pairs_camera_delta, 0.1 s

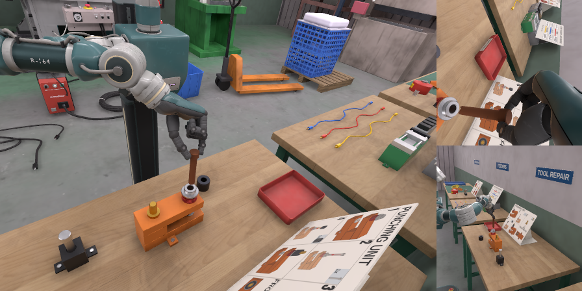R -55 13 523, 21 96 16, 80 -26 53, 9, tips 15 30 124, 15 63 125, 7 45 63, -10 43 56, -22 41 51. Base. Camera 593, 14 -78 -61

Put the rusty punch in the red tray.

position x=+41 y=-18 z=+4 rotation rx=+3.4 ry=+5.6 rz=+4.9 grip=-9 thumb thumb_x=+1 thumb_y=+12 thumb_z=-3 index index_x=+2 index_y=-12 index_z=-3 middle middle_x=+0 middle_y=+0 middle_z=+0 ring ring_x=+0 ring_y=+0 ring_z=+0 little little_x=+1 little_y=-1 little_z=+1 | base forward=+0 left=+0 turn_left=+0.0
